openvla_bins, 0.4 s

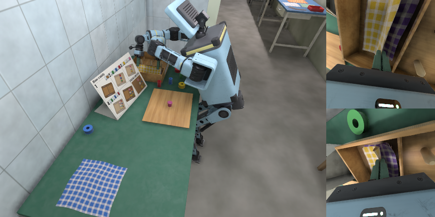R -217 -381 1633, -11 93 35, 20 -33 92, 2. L -43 -348 1608, -11 93 36, 19 -34 92, 2. Base. Camera 912, 3 -73 -68

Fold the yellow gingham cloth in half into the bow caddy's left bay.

129 134 140 128 128 128 0 128 133 140 128 128 128 0 128 128 128
